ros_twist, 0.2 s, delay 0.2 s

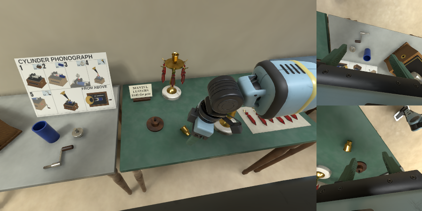R 403 -168 158, 8 18 -98, -90 44 0, 65. L 399 421 328, 0 0 -100, 0 100 0, 110. Base. Camera 175 -11 586, 66 -10 -75, -15 -99 0

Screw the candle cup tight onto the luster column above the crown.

right_twist: {linear: {x: 0.043, y: 0.000, z: -0.040}, angular: {x: 0.22, y: -0.04, z: 1.31}}
right_gripper: {position: 0.065}
left_twist: {linear: {x: 0.000, y: 0.000, z: 0.000}, angular: {x: 0.00, y: 0.00, z: 0.00}}
left_gripper: {position: 0.110}
cmd_vel: {linear: {x: 0.000, y: 0.000}, angular: {z: 0.00}}
